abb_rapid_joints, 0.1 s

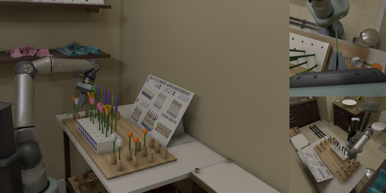R joints 138 -30 102 91 23 108 -14, 419 -68 132, -39 18 -90, 42 91 -1, 3. Torso joints 320. Camera -920 -733 670, 93 21 -31, 24 -97 4
MoveAbsJ [138.3,-30.2,101.9,91.3,23.2,107.6,-14.2], vmax, fine, tool0;
g_MoveTo 3.3;
Set_torso [320.3];

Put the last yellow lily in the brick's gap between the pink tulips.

MoveAbsJ [122.5,-21.2,91.8,95.4,18.9,98.7,-8.2], vmax, fine, tool0;
g_MoveTo 0.0;
